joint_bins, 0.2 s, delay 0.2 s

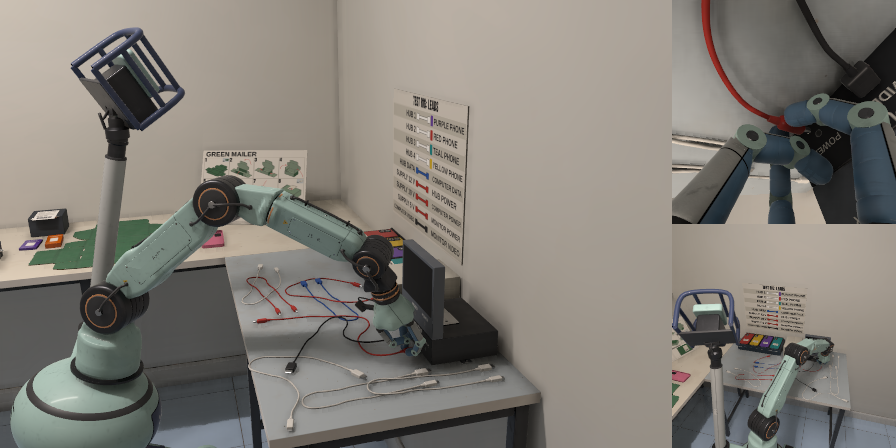R joints 27 30 72 20 51 -42, 605 -252 21, 32 3 -95, 94 9 32, 19, tips 0 28 101, 12 3 134, -12 2 134. Torso joints 74. Base. Camera 171 -1407 710, 22 93 -30, 97 -24 -2

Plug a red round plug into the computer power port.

128 129 127 128 127 128 8 128 128 129 128 128 128 128 128 128 128 128 128 128
